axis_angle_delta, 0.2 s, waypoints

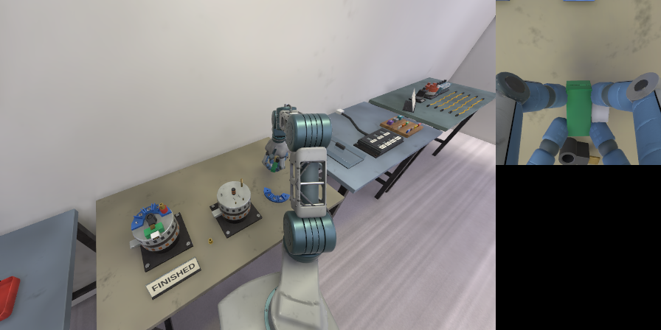R 623 -177 69, 0 0 -100, 99 13 0, 33, tips 0 -25 155, 27 0 157, 0 27 157, -25 0 156. Base. Camera 20 139 692, 70 -21 -68, -28 -96 0

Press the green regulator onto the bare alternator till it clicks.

position: -2.2 2.4 5.1; rotation: -0.03 0.01 1.00 17.0; gripper: 1.8; thumb: 0.0 1.9 -0.9; index: -3.5 0.0 -2.1; middle: 0.0 -3.5 -2.1; ring: 3.3 0.0 -2.0
base: 0.0 0.0 0.0
